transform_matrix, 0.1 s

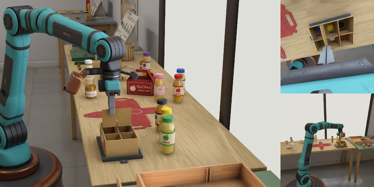R 651 -435 137, 0 0 -100, 31 -95 0, 2. Base. Camera 898 -1810 656, -10 95 -31, 99 11 0
matrix: 0.951 0.311 -0.002 0.651 0.311 -0.951 -0.002 -0.435 -0.003 0.001 -1.000 0.137; gripper: 0.002
base: 0.000 0.000 0.000

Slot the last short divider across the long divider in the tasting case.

matrix: 0.951 0.311 -0.002 0.651 0.311 -0.951 -0.002 -0.434 -0.002 0.001 -1.000 0.116; gripper: 0.000
